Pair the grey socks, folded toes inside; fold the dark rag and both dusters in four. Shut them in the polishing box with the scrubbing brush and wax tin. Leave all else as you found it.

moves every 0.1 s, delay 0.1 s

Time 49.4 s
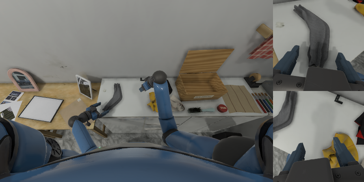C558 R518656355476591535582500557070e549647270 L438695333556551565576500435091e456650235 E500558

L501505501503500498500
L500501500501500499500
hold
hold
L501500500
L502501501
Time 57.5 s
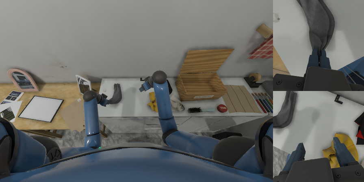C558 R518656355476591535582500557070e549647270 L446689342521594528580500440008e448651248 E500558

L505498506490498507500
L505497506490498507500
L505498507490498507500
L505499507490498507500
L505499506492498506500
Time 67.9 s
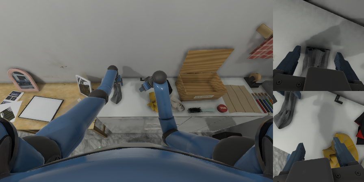C558 R518656355476591535582500557070e549647270 L456704393498600509598500519084e452619313 E500558

hold
hold
L500500500500500500495
hold
hold
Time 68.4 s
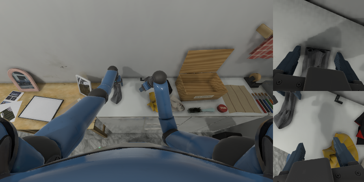C558 R518656355476591535582500557070e549647270 L456705393498600509598500519084e452618314 E500558

L500500500500500500495
hold
L500500499500500500495
hold
L500500500500500500495
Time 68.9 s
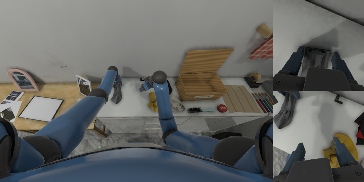C558 R518656355476591535582500557070e549647270 L456705393498600509598500519069e452618314 E500558

hold
L500500500500500500495
hold
L500500500500500500495
hold
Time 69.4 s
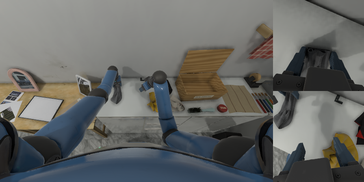C558 R518656355476591535582500557070e549647270 L456705393498600509598500519054e452618314 E500558

L500500500500500500495
hold
L500500500500500500495
hold
L500500500500500500495
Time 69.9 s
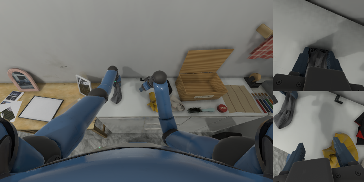C558 R518656355476591535582500557070e549647270 L456705393498600508598500519044e452617314 E500558

hold
L500500500500500500495
hold
L500500500500500500495
hold
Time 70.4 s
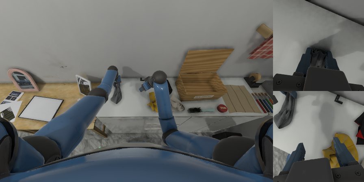C558 R518656355476591535582500557070e549647270 L456705393498600508598500519030e452617314 E500558

L500500500501500500495
hold
L500500499500500500495
hold
L500500500500500500495
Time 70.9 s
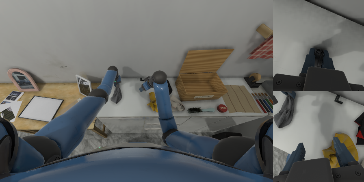C558 R518656355476591535582500557070e549647270 L456705393498600509598500519019e452618314 E500558

hold
L500500500500500500495
hold
L500500500500500500497
hold
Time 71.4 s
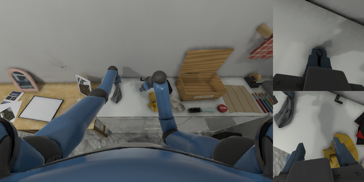C558 R518656355476591535582500557070e549647270 L456705393498600509598500519008e452618314 E500558

hold
hold
L500500500500500500497
L500500500500500500505
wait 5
L500497500502500500500
L500494500504501501500
L500490499506502501500
L501486497507502501500
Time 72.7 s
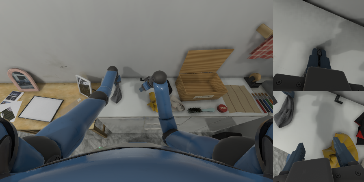C558 R518656355476591535582500557070e549647270 L456704393498599512598500518008e452622310 E500558

L501486495508501502500
L501486495509501502500
L501487495509503501500
L501487494509504501500
L501488493509504501500
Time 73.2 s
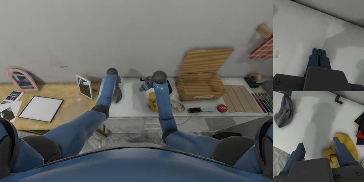C558 R518656355476591535582500557070e549647270 L456697391496596527599500514008e452634296 E500558

L502488492509504501500
L502489491509504501500
L502489490509504501500
L502490490509505501500
L502491489510505500500
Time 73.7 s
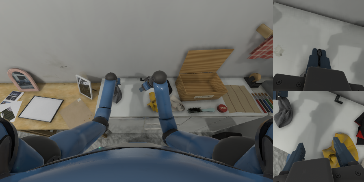C558 R518656355476591535582500557070e549647270 L457690387497590544600500507008e452642282 E500558

L502492489510506500500
L502493488510506500500
L501494488510506499500
L501494488510506499500
L501494488511507500500
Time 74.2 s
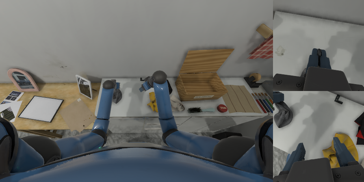C558 R518656355476591535582500557070e549647270 L458686380503580560600499496008e450648266 E500558

L501495487511507500500
L501498487511507499500
L502499487511507498500
L500501487510507498500
L499502487510507497500
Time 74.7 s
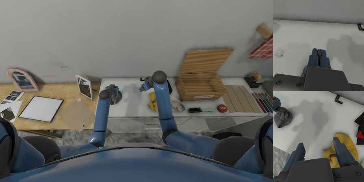C558 R518656355476591535582500557070e549647270 L459684373513566574598500483008e449651250 E500558

L499503488510507497500
L498504489510507498500
L498505489510506498500
L498507489509506497500
L498508490509506497500
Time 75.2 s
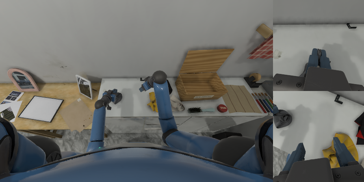C558 R518656355476591535582500557070e549647270 L458686367526551582596500470008e449651239 E500558

L497507491508505497500
L498506493506504498500
L499505496504503499500
hold
L500500499501501500500
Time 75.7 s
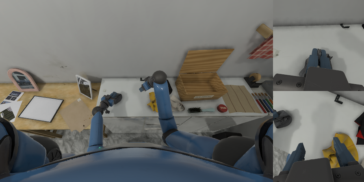C558 R518656355476591535582500557070e549647270 L457690363535538586593500463008e450650235 E500558

hold
hold
L500500500
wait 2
L501499500500499500500
L502499500500498500500
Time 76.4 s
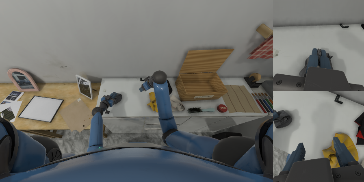C558 R518656355476591535582500557070e549647270 L457690362535538586592500462008e450650235 E500558

L504500500500496500500
L505499500500495500500
L505499500500494500500
L505499500500495500500
L505499499500496500500
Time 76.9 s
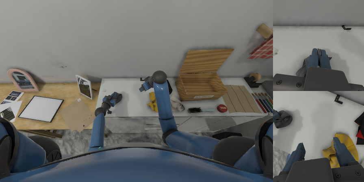C558 R518656355476591535582500557070e549647270 L459690363528538588595500470008e449650233 E500558

L503499500501497500500
hold
hold
L500500500500500500512
hold
hold
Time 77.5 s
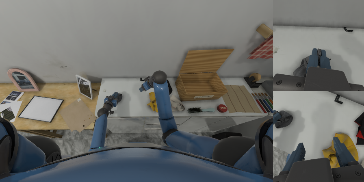C558 R518656355476591535582500557070e549647270 L460689363524537590597500474008e449650232 E500558

hold
hold
hold
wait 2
L500500499499500500510
L500500498
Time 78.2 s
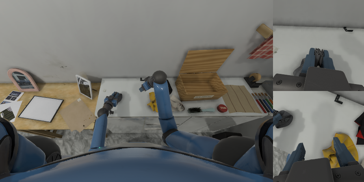C558 R518656355476591535582500557070e549647270 L460689363524537590597500474020e449650232 E500558

L500500497
L499499497
L499499496
L499500494499500500500
L498500493
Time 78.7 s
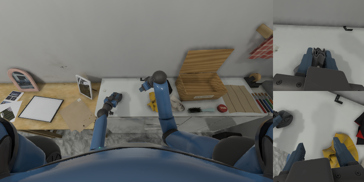C558 R518656355476591535582500557070e549647270 L460689361524538589596500474030e449650231 E500558

L498500493499500500500
L498499494
L498499494
L498499493499500500500
L498499491498500500500
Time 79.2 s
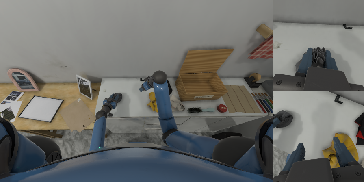C558 R518656355476591535582500557070e549647270 L459689357524539589596500474030e450649227 E500558

L498499491498500501500
L498499491498500501500
L497498490498500500500
L497498490498500500500
L498498493
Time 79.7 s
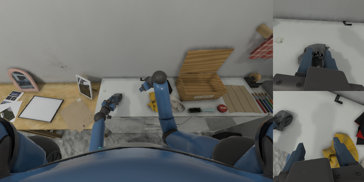C558 R518656355476591535582500557070e549647270 L457689352524543587596499474030e450648223 E500558

L499499495499500501500
hold
hold
hold
hold
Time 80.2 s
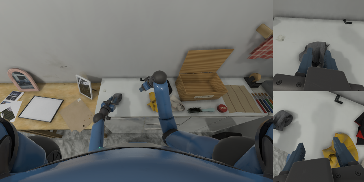C558 R518656355476591535582500557070e549647270 L457688350523544587597500474030e451648221 E500558

hold
hold
L499495499498501500530
L497491498494501501500
L492486495491501503500
L486481493489502504500
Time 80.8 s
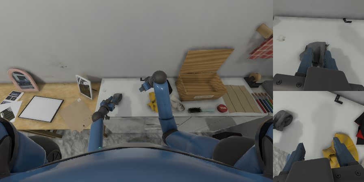C558 R518656355476591535582500557070e549647270 L456686350524550583596499473030e451648221 E500558

L484481491488503504500
L484483491488503504500
L486487492488504504500
L487490492488506505500
L485490492489507505500
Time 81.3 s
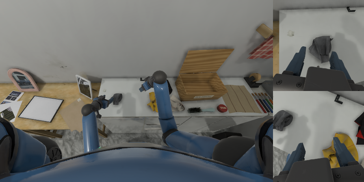C558 R518656355476591535582500557070e549647270 L448677345524569569594500467060e453649227 E500558

L484490491489506505500
L482490489488506505500
L481489489488506505500
L480488489488506506500
L479489488488506505500
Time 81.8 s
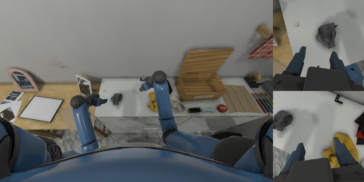C558 R518656355476591535582500557070e549647270 L438671339524584549590501455060e450651239 E500558

L483491490491505504500
L488494494494503503500
L494497497496502502500
hold
L500499500500500500500
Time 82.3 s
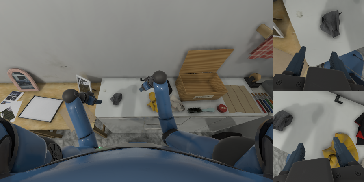C558 R518656355476591535582500557070e549647270 L431668335522591536586500449060e447651248 E500558

hold
R499500500500500500524 L500500500
R493501500500501500500
R485503501500502500500
R475506502499504499500
R468508503499506499500
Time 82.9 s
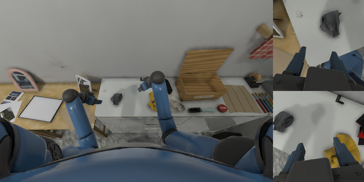C558 R514657355476591535583500555077e548646270 L431667335522591537586500450060e446651248 E500558

R465509504499507499500
R465509503499507500500
R465510503499507500500
R466512503499507499500
R466513503498508499500
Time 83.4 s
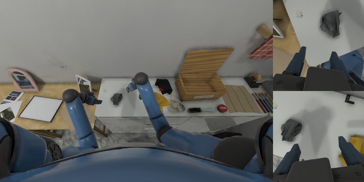C558 R496662357482592535590500544094e540644273 L431668335522591537586500450060e447651248 E500558

R466514504498508500500
R467515504499509500500
R468516503499509500500
R468517503498509500500
R469519503498509500500
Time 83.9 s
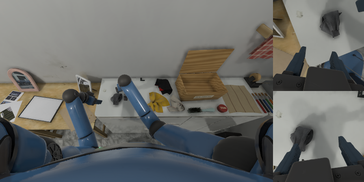C558 R477671359490593535596500529094e530640278 L431668335522591537586500450060e447651248 E500558

R472522503498510500500
R474523503498510500500
R480518503499508500500
R487512502499505500500
R494507500500503500500
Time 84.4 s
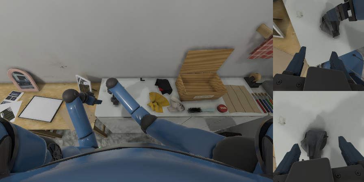C558 R462682361496594533599500511094e519633283 L431668335522591537586500450060e447651248 E500558

hold
hold
hold
hold
R499502501
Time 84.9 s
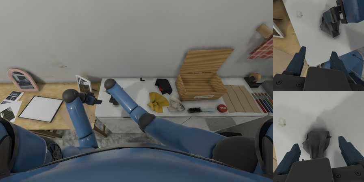C558 R461684361497594533600500509094e518632284 L431667335522591537586500450060e446651248 E500558

R499504502500501500500
R499504502
R499504502500501500500
R499505502500502500500
R500505501
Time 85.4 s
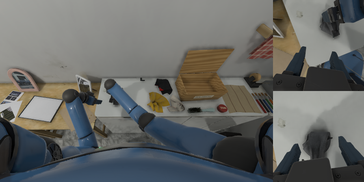C558 R460686362498594533600500507094e517631285 L431668335522591537586500450060e447651248 E500558

R499504501500501500500
R499505502500502501500
R499505502
R500505501500501500500
R500505501501501500500
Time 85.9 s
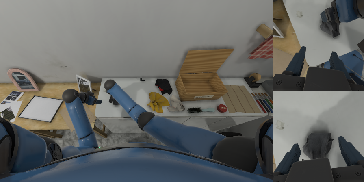C558 R460689363498594533600500504094e516630286 L431668335522590537586500450060e447651248 E500558

R499505501501501500500
R500506501500502500500
R500505501
R500505501500501500500
R500505501
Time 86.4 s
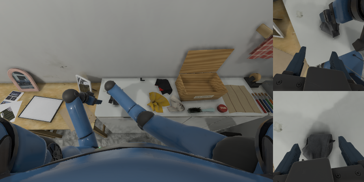C558 R460692364499594533600500502094e515629286 L431668335522590537586500450060e447651248 E500558

R500505501501501500500
R500505500
R500505500500501500500
R500505500
R500505500
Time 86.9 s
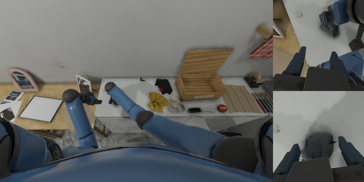C558 R460695364500594534600500500094e515628287 L431667335522591537586500450060e447651248 E500558

R500505500
R500505500
R500505500501500500500
R500505500
R500506500
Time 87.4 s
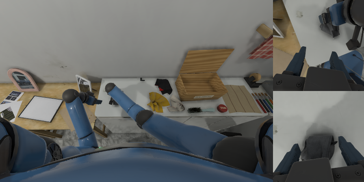C558 R460698364500594534600500500094e514627287 L431668335522591537586500450060e447651248 E500558

R500505500
R500505500
R500506500
R500505501
R500505500
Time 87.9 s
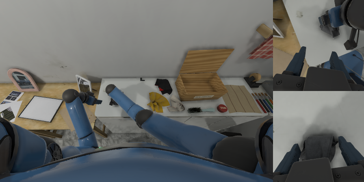C558 R460701364500594535600500500094e514627288 L431668335522591537586500450060e447651248 E500558

R500505500501500500500
R500505500
R500504500
hold
hold
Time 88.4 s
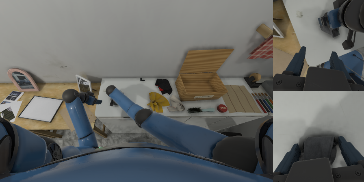C558 R459704364500593535600500500094e513626289 L431667335522591537586500450060e447651248 E500558

hold
R500501500
R500501500500500500497
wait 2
R501501500500500499496
hold
R500501500500500500497
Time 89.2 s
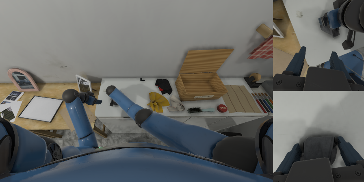C558 R459704365500593536600501500090e513626289 L431667335522590537586500450060e446651248 E500558

hold
R501501500500500499497
hold
R501501499500500499497
hold
